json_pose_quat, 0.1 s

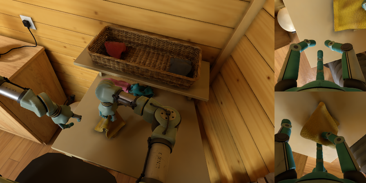R 497 36 102, 3 0 -100, -100 6 -3, 61, tips 0 -88 145, 13 5 149, -13 4 149. L 417 199 107, 29 -17 -94, 22 -95 24, 29, tips 0 22 146, 19 -11 147, -19 -11 147. Base. Camera 118 -174 874, 60 13 -79, 29 -95 7
{"right": {"position": [0.497, 0.036, 0.102], "rotation": [0.010, -0.687, 0.727, -0.010], "gripper": 0.061, "thumb": [0.000, -0.088, 0.145], "index": [0.013, 0.005, 0.149], "middle": [-0.013, 0.004, 0.149]}, "left": {"position": [0.417, 0.199, 0.107], "rotation": [0.107, 0.977, 0.126, 0.136], "gripper": 0.029, "thumb": [0.000, 0.022, 0.146], "index": [0.019, -0.011, 0.147], "middle": [-0.019, -0.011, 0.147]}, "base": [0.000, 0.000, 0.000]}

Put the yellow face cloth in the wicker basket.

{"right": {"position": [0.494, 0.034, 0.127], "rotation": [0.015, -0.687, 0.727, -0.015], "gripper": 0.046, "thumb": [0.000, -0.087, 0.145], "index": [0.007, 0.004, 0.147], "middle": [-0.008, 0.004, 0.147]}}
